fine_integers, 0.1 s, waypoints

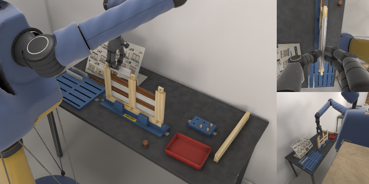R 583 -143 315, -8 -7 -99, -100 1 8, 5, tips 0 -14 176, 15 13 178, -15 13 178. Base. Camera -508 -1116 1331, 61 46 -64, 60 -80 0
58272,-14343,31458,21431,-21487,-135,458,0,-1418,17647,1517,1276,17792,-1517,1304,17802,0,0,0

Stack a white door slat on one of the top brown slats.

58240,-14137,30940,21442,-21499,-117,0,0,-16,17028,1517,197,17327,-1517,285,17435,39,-12,2
